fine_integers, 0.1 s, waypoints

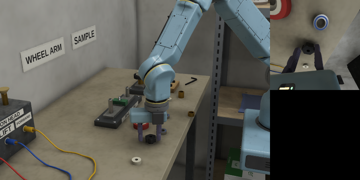R 423 323 871, 0 0 -100, -93 -37 0, 41. Camera 190 1119 1337, 33 -87 -36, -94 -34 -3
42250,32325,87103,-25961,17643,-21,4141

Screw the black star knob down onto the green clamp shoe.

42250,32326,86703,-26020,17525,-26,4141
